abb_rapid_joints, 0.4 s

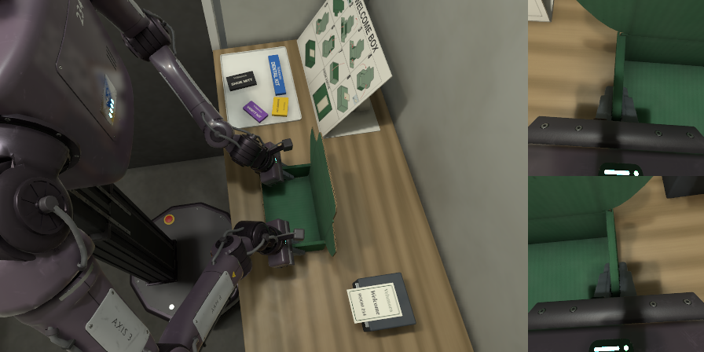R joints 18 39 -81 87 16 -47 73, 417 -159 828, 57 -3 -82, -4 -100 1, 9. L joints 8 21 -65 79 21 -47 48, 427 66 823, 55 -1 -83, -4 -100 -2, 9. Torso joints 945. Base. Camera 322 -374 1775, 3 42 -91, 99 -14 -3
T_ROB_R: MoveAbsJ [17.9,38.8,-80.6,86.8,16.2,-46.6,72.5], vmax, fine, tool0;
T_ROB_R: g_MoveTo 8.9;
T_ROB_L: MoveAbsJ [8.2,21.3,-65.4,78.6,21.3,-46.7,48.1], vmax, fine, tool0;
T_ROB_L: g_MoveTo 8.9;
Set_torso [945.1];
Set_base [0.0,0.0,0.0];

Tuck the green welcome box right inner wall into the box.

T_ROB_R: MoveAbsJ [17.7,36.0,-81.1,82.4,17.4,-46.3,72.5], vmax, fine, tool0;
T_ROB_R: g_MoveTo 7.7;
T_ROB_L: MoveAbsJ [8.7,20.6,-67.3,76.6,23.9,-45.2,47.5], vmax, fine, tool0;
T_ROB_L: g_MoveTo 0.5;
Set_torso [943.5];
Set_base [0.1,0.1,0.0];
